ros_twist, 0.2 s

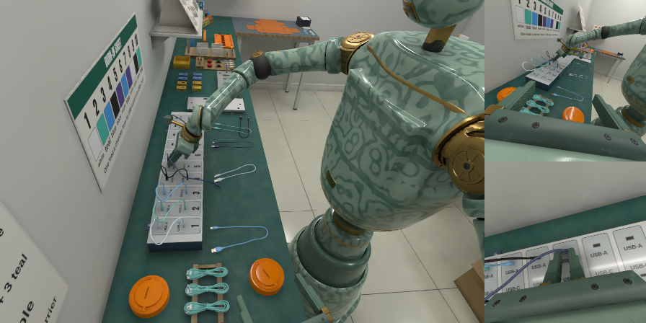R 624 -227 79, 53 -1 -85, -5 -100 -2, 14. L 408 312 227, 22 -95 -21, -97 -23 -1, 110. Base. Camera 532 495 717, -17 -73 -66, -99 15 9

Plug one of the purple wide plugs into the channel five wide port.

right_twist: {linear: {x: -0.001, y: 0.000, z: -0.027}, angular: {x: 0.00, y: 0.00, z: 0.00}}
right_gripper: {position: 0.000}
left_twist: {linear: {x: 0.000, y: 0.000, z: 0.000}, angular: {x: 0.00, y: 0.00, z: 0.00}}
left_gripper: {position: 0.110}
cmd_vel: {linear: {x: 0.000, y: 0.000}, angular: {z: 0.00}}
